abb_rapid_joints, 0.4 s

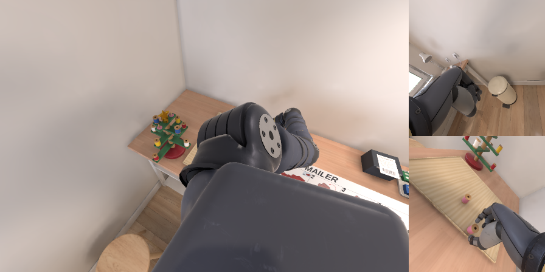R joints -44 30 74 46 91 -78 -105, -37 -677 72, 0 0 -100, 100 5 0, 21, tips 15 22 124, 15 72 125, 6 43 74, -10 40 66, -22 39 60. L joints 9 79 -75 121 -28 -64 125, 338 410 118, 23 12 -97, -88 -41 -26, 0, tips 21 -44 80, 18 -48 125, 6 -43 74, -10 -40 66, -22 -39 60. Torso joints 881. Base. Head -71 52. Camera 74 -71 785, 20 -58 -79, -95 -32 0
T_ROB_R: MoveAbsJ [-43.6,30.1,73.8,46.4,91.4,-77.6,-104.7], vmax, fine, tool0;
T_ROB_R: g_MoveTo 21.4;
T_ROB_R: Set_thumb [15.2,21.5,124.5];
T_ROB_R: Set_index [14.9,72.5,125.0];
T_ROB_R: Set_middle [6.5,43.4,74.0];
T_ROB_R: Set_ring [-9.7,40.2,65.7];
T_ROB_R: Set_little [-21.6,39.3,59.5];
T_ROB_L: MoveAbsJ [8.8,79.3,-74.8,120.6,-27.6,-64.4,124.8], vmax, fine, tool0;
T_ROB_L: g_MoveTo 0.0;
T_ROB_L: Set_thumb [21.4,-44.2,80.4];
T_ROB_L: Set_index [17.7,-47.8,124.6];
T_ROB_L: Set_middle [6.4,-43.4,74.3];
T_ROB_L: Set_ring [-10.1,-40.1,66.5];
T_ROB_L: Set_little [-22.4,-38.8,59.8];
Set_torso [881.2];
Set_base [0.0,0.0,0.0];
Set_head [-71.0,52.1];

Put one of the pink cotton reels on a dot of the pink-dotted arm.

T_ROB_R: MoveAbsJ [-42.7,31.2,73.3,44.4,91.1,-77.3,-105.4], vmax, fine, tool0;
T_ROB_R: Set_thumb [15.1,21.2,124.5];
T_ROB_R: Set_index [14.7,72.5,125.0];
T_ROB_R: Set_middle [6.4,43.8,73.8];
T_ROB_R: Set_ring [-9.7,40.3,64.9];
T_ROB_R: Set_little [-21.4,39.3,59.0];
T_ROB_L: MoveAbsJ [8.8,79.2,-74.8,120.6,-27.5,-64.4,124.6], vmax, fine, tool0;
T_ROB_L: Set_thumb [22.2,-44.8,80.8];
T_ROB_L: Set_index [16.8,-47.9,125.0];
T_ROB_L: Set_middle [6.1,-43.1,75.0];
T_ROB_L: Set_ring [-10.0,-40.1,66.4];
T_ROB_L: Set_little [-22.4,-38.8,59.7];
